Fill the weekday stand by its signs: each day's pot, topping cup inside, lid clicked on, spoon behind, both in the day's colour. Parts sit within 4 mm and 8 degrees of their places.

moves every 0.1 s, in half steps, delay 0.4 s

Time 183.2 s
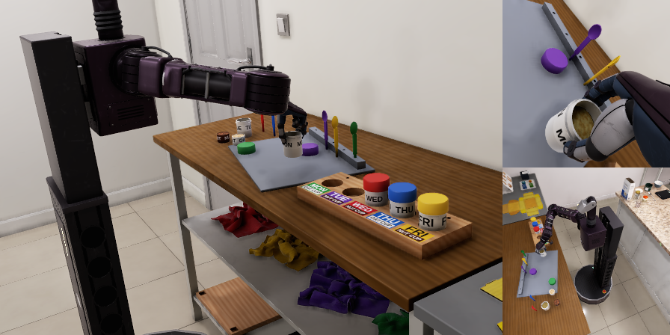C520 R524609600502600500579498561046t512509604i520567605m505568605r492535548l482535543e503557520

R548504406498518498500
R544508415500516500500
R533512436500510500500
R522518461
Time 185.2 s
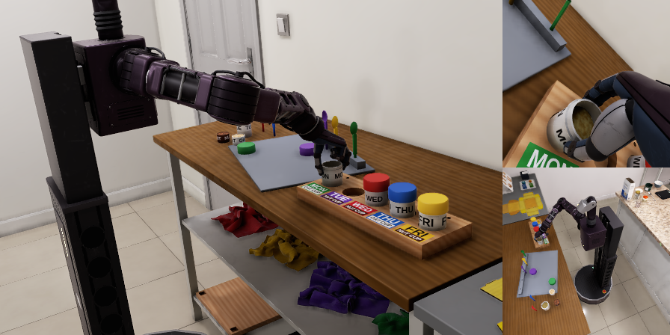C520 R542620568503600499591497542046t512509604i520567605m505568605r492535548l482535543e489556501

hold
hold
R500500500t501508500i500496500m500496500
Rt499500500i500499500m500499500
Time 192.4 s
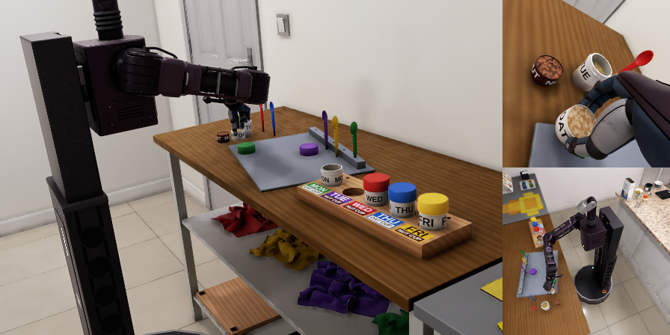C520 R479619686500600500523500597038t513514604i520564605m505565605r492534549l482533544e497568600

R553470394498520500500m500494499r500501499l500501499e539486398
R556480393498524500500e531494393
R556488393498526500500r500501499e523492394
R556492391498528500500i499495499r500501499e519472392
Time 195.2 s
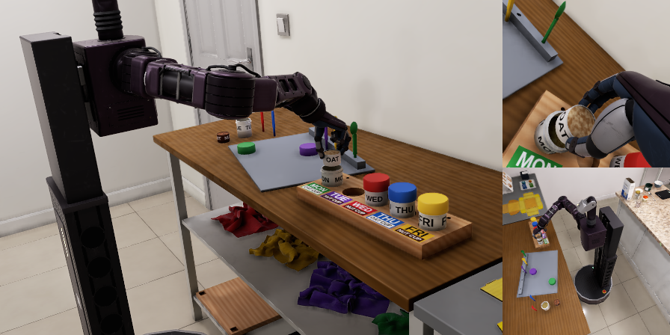C520 R542608567500600500591500542038t512514605i520564605m505565605r492536547l482535543e488552499

hold
R499498504
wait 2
R498508502
R497516504500500502500
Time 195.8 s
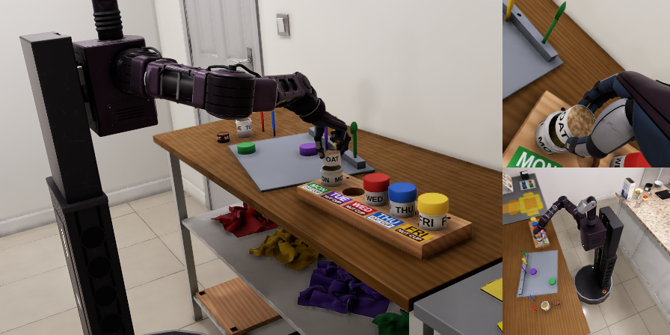C520 R542608568500600500591500542038t512514605i520564605m505565605r492536547l482535543e488552500

R497524504
R498524502t501511498
R498522502
R498516502
R498512502
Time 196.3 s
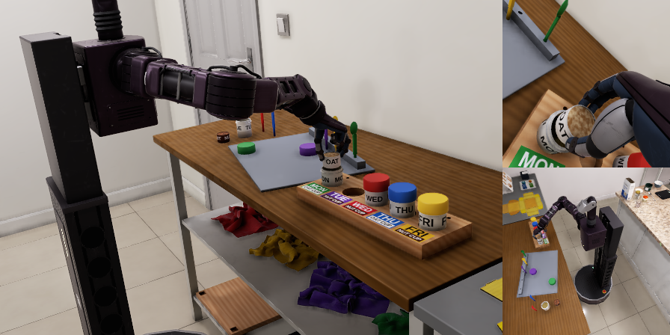C520 R542611568499600500591501542038t512514605i520564605m505565605r492536547l482535543e489553500

R498510500
hold
hold
hold
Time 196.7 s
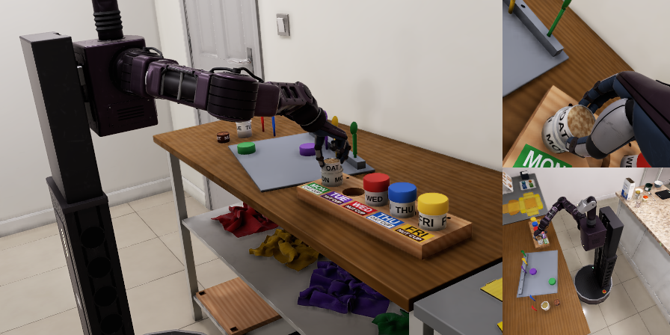C520 R542615568499600500591501542037t512514604i520564605m505565605r492536547l482535543e489554501

R500500502t501506500i500497500m500497500
R500502502t500499500i500499500m500499500
Rt500498500i500502500m500502500
R498498502t500496500i500505500m500504500
R498486502t500491500i500511500m500511500r500500501l500500501
R495476505500498500500t500483500i500517500m500520500r500498505l501498502
R484472526500496500500t500487500m500514500r500499504l500498504
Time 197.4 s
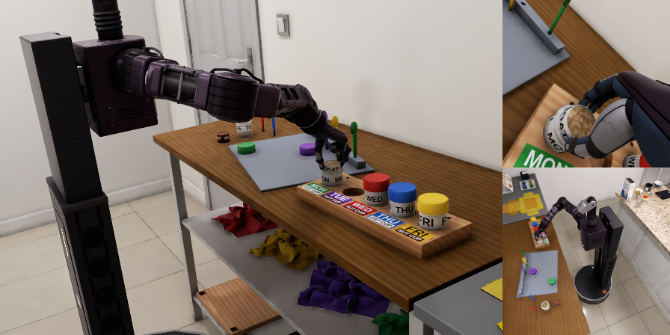C520 R542616568499600500591501542040t512512604i520565605m505565605r492536547l482535543e489554501

R470476552500494500500r500498504l500499503
R454482582500488500500r500499504l500500502
R444490599500482500500r500500504l501500501e540508544
R438494606500478500500l501500501e547506555
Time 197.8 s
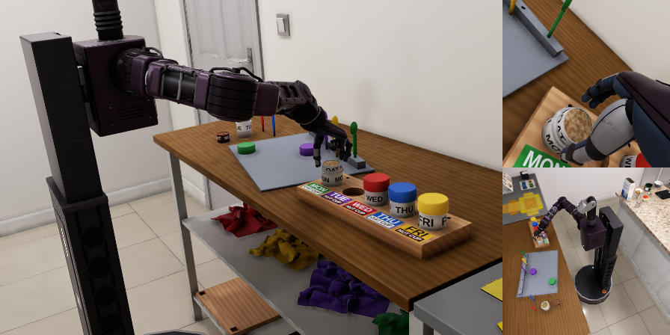C520 R541612569499600500590501543072t512497605i520581606m505583606r492534550l482533545e489553501

R436496608500476500500l500500501
R436496608500474500500r500500501l500500501
R436498608500472500500l500500501
R436498610502470500500l500500501
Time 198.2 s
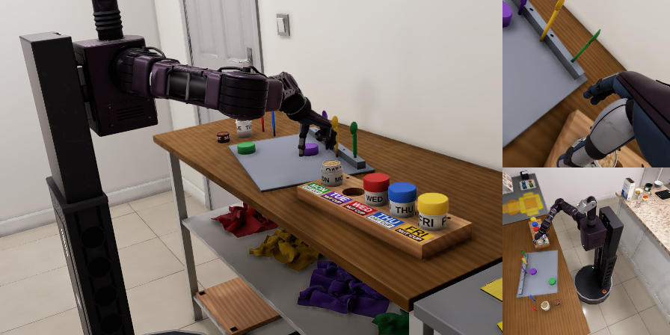C520 R531610587499600500585501553075t512496605i520583605m505583605r492534555l482533547e497555509

R436498608502470500500l500500501
R436500608500468500500l500500501
R436500608500470498500
R436502606500470498500e522508604
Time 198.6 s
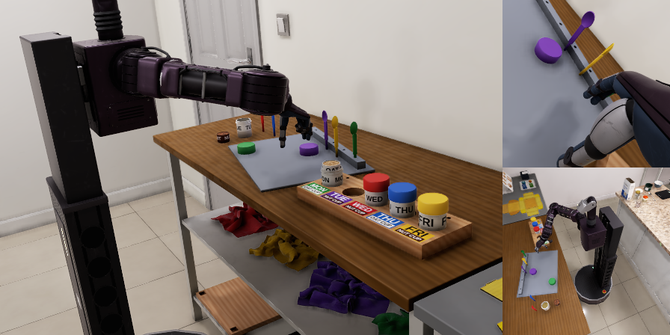C520 R518609608499600500574501567075t512496605i520583605m505583605r492534556l482533549e506558525

R434504608502470500500e515504605
R436506608502472500500e507508608
R436510606500474500500
R436516606500478500500
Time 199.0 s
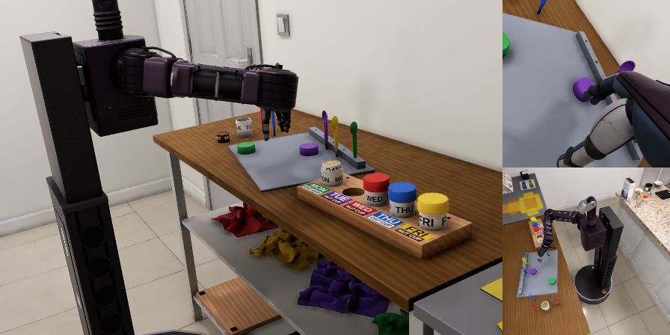C520 R506610629500600500558500581075t512496605i520583605m505583605r492534556l482533549e511561545

R439524602502480500500
R447534589502486498500
R455542572502490498500
R471546544
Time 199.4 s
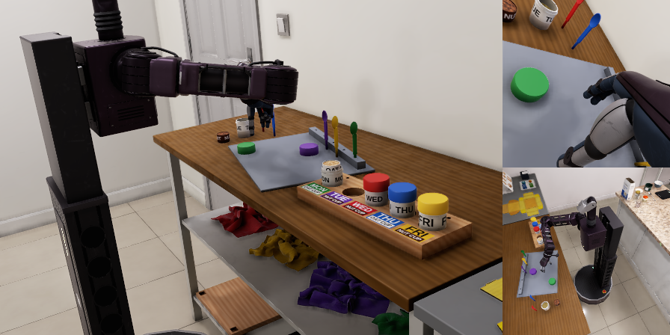C520 R494612650500600499543501590075t512496605i520583605m505583605r492534556l482533549e511563567

R485540520500498500500
R495526505
hold
hold
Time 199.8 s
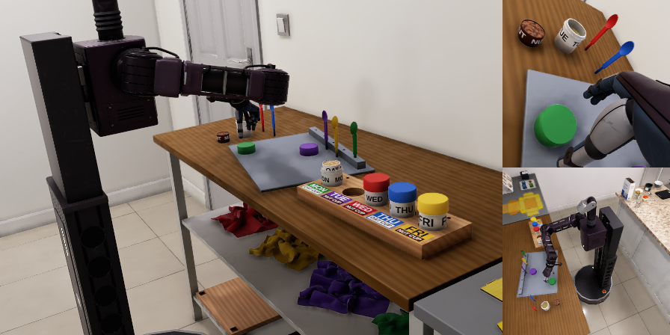C520 R485619665500600500536500593075t512496605i520583605m505583605r492534556l482533549e507568582

hold
hold
hold
R498500498
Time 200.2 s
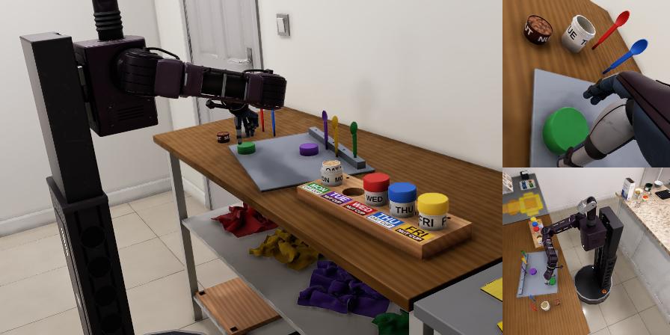C520 R484623665500600500535500593075t512496605i520583605m505583605r492534556l482533549e506570583

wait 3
R498512500t500505500i500495500m500495500
R498524500
R498530500i500496500m500495500
R498526502t500504500i500496500m500495500
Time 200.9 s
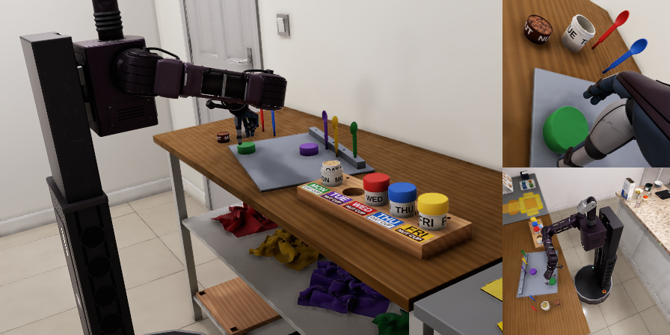C520 R485623665500600500536500593075t512496605i520583605m505583605r492534556l482533549e506570582

R498522502t500504500i500496500m500495500
R498518500t500504500i500496500m500495500
R498510500t500504500i500496500m500495500
Rt500504500i500496500m500495500
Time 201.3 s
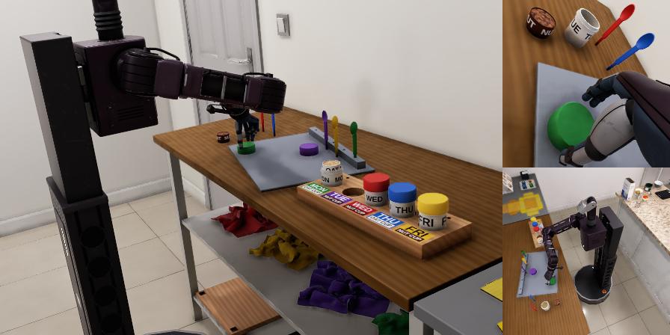C520 R485628665500600500536500593063t512501605i520577605m505577605r492534556l482533549e505573582

Rt500499500i500496500m500500499
Ri500499500m500501500
Rt500507500i500498500m500497500r500500499
Rt501516499i499495500m500493499r500500497l501500498
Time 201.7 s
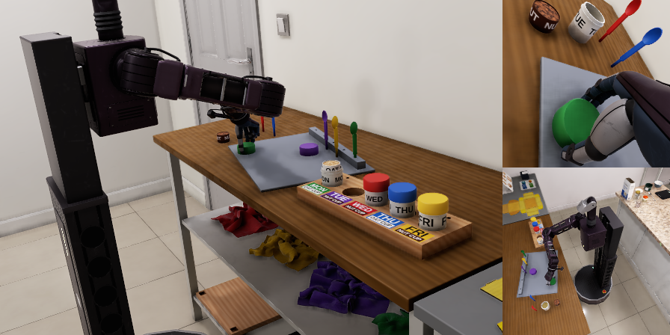C520 R485630665500600500536500593055t512504605i520572605m505572605r492534556l482533549e504575582

Rt501521498i499492499m500490498
Rt501519498
Rt501519498i499490499m500489498r500500498l500500498
Rr500500498
Rr500500498l500500498
R498490500
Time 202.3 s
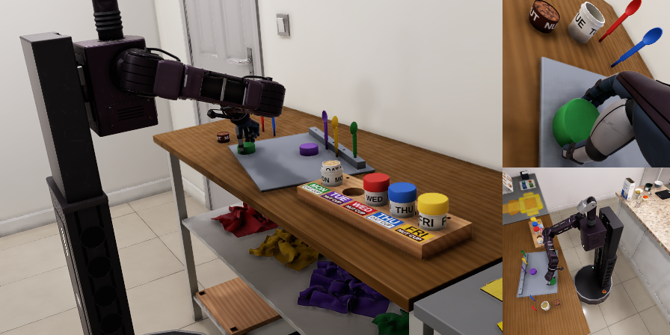C520 R485630665500600500536500593052t513506604i520571605m505572605r492534553l482533548e504575582

R498474500r500500498l501501498
R503452492
R509432481500502500500
R519422464500504500500r500501498l500501499
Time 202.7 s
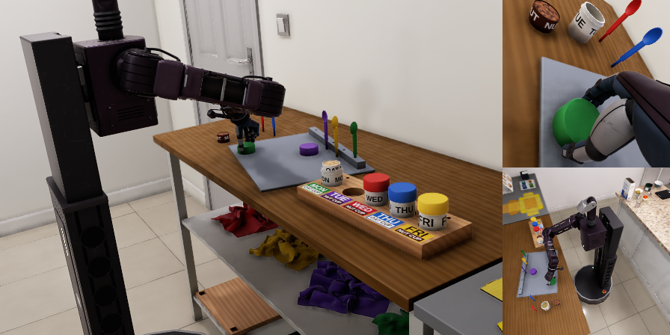C520 R485630665500600500536500593052t513506604i520571605m505571605r492534551l482533545e504574582

R532424444500508500500
R543436425500512500500
R549450414500516500500
R551464408498520500500
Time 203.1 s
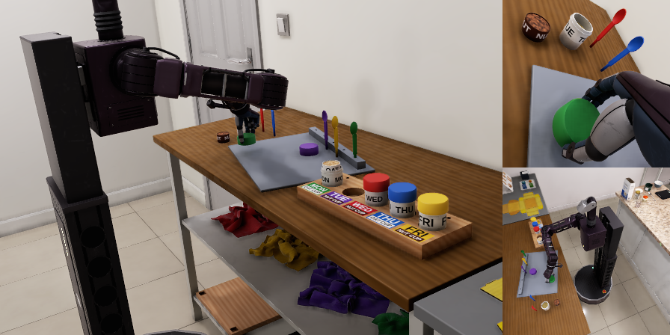C520 R488616660500600500537500593052t513506604i520571605m505571605r492534548l482535544e508567579

R554474405498522500500t500519498r499501499l499500499
R552482404498524500500
R552488404498526500500
R554490403498528500500
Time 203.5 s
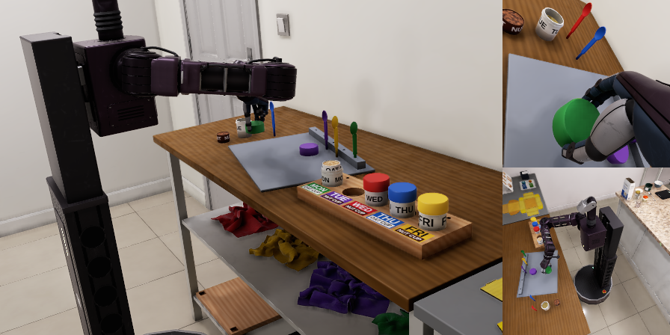C520 R496608645500600501546499589052t513506604i520571605m505571605r492535548l482535543e512560562

R556494401500528500500
R554498403500528500500
R556500403498528498500
R554500405498528498500
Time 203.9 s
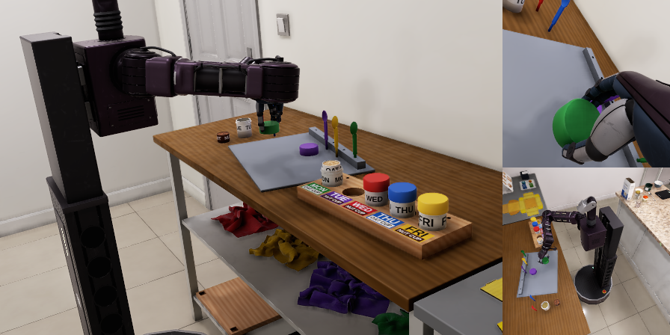C520 R508605626500600500561500579052t512506604i520571605m505571605r491536547l481535542e511557542

R554500405498528500500
R556500401498528500500
R556500403498526500500
R556502403498522500500
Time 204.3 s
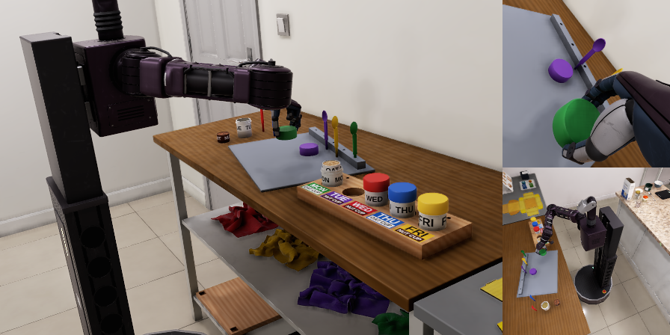C520 R520605604501600500577500564052t512506604i520571605m505571605r491536547l481535542e505556523

R554504405500520500500
R551506408500518498500
R546508418498514498500
R538512435498510500500
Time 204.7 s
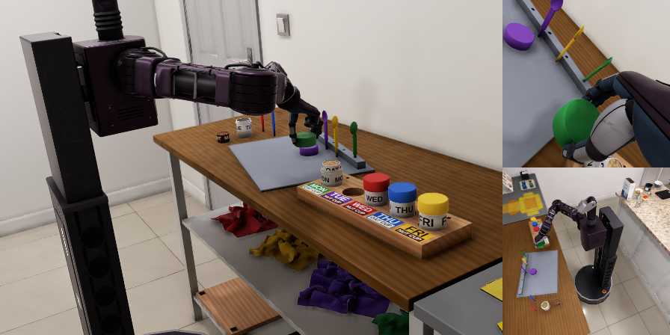C520 R531605587500600499585500552052t512506604i520571605m505571605r491536547l481535542e497554509

R524518461
R511518479
R503510494
hold
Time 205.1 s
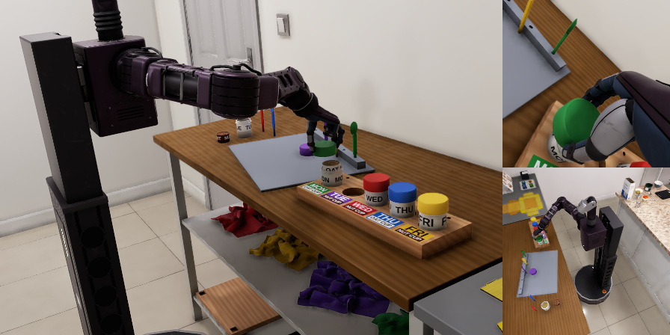C520 R540607571501600499590500543052t512506604i520571605m505571605r491536547l481535542e489552501

hold
hold
hold
R497498504
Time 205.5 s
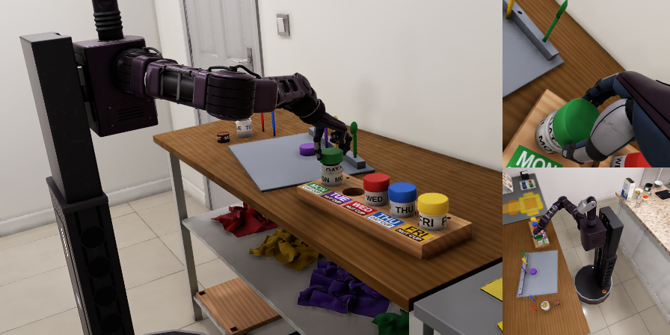C520 R542609568500600499590500543052t512506604i520571605m505571605r491536547l481535542e488553500

hold
R499498504
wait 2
R498500502
R498502502t501523497i499488499m500487498
R498512502t503535492i499483498m499482496l501500501
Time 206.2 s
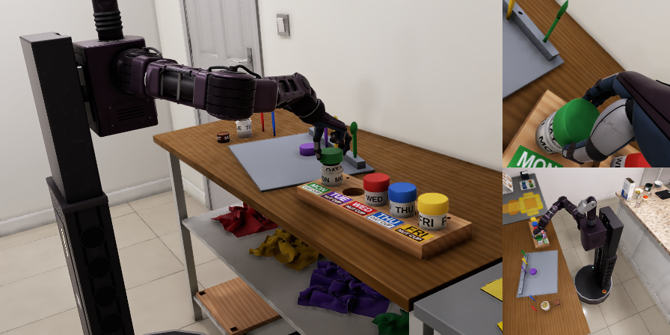C520 R542609568500600499590500543052t512506604i520571605m505571605r491536547l481535542e488553500

R498524502t503537491i499482497m499481495
R498532502t503538490i498481497m500480495r500501500l501500500
R498536502m500480495
R498536502
R498532500
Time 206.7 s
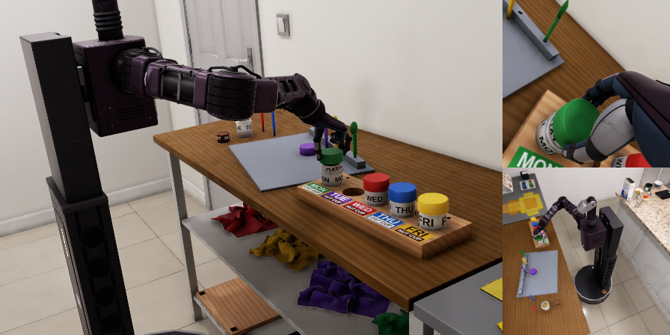C520 R542611568500600499590500543051t512507604i520570605m505571605r491536547l481535543e489553500

R498534500
R500532500
hold
R498530500
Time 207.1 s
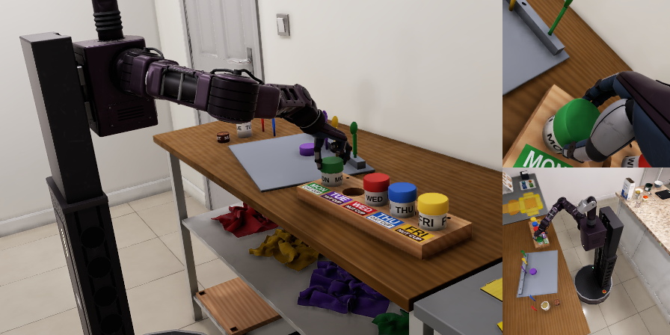C520 R542616568501600499590499543051t512507604i520570605m505571605r491536547l482535543e489555501

hold
hold
R498522498t503530495i499486499m500486498
R498514498t501510500i500495500m500495500
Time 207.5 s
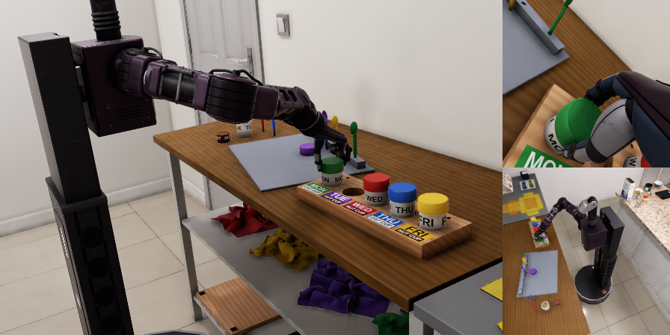C520 R542617568502600500590498543051t512506604i520569605m504570604r491536547l482535543e490555501

R498508500t500499500i500501500m500501500
R498502500t500497500i500503500m500503500
R498494500t500495499i499505500m500504500
R498482502t500489499i499511500m500511500r500498502l500500502
R496468501t500493500i500508500m501508501r500499502l500499502
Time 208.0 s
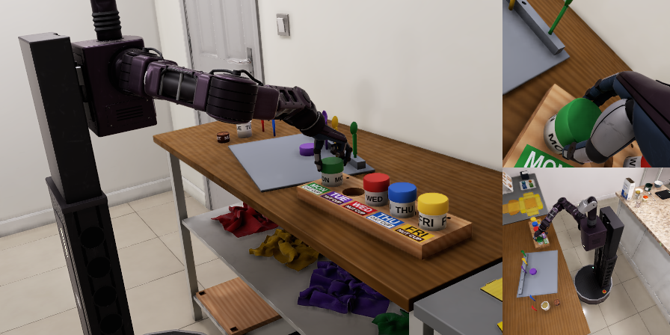C520 R542617568501600499590500543054t512504604i520571605m504572604r491536547l482535543e489555501

R498458502t501497501m501504501r500498505l501498505
R498456502t501502501r500500504l500499503
R498462502r500500502
R500476502i500499500r500500502l500500501
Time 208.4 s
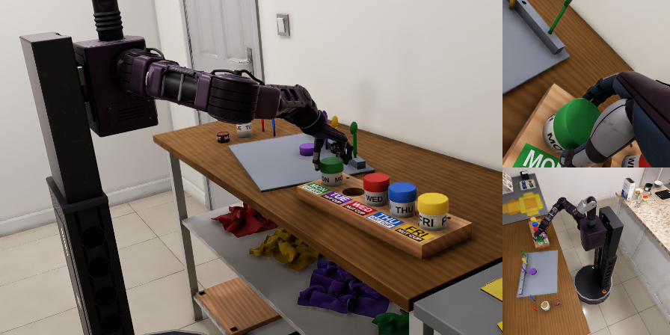C520 R542614568500600499590500543072t512496604i519581605m505581605r491535549l482534544e489554501

Rt500501500l500500501
Rl501500501
Rr500500502l501500501
R498500502l500500501
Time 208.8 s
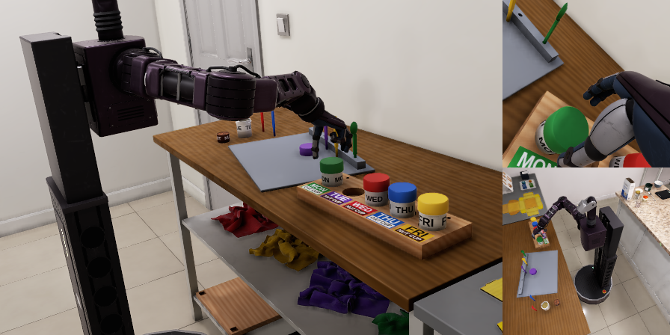C520 R542607568501600499590500543071t513497605i520581605m505581605r491535552l482533547e488552500

Rl500500501 B500504500
Rl500500501 B500516500
B500532500
B500545500
B501553500
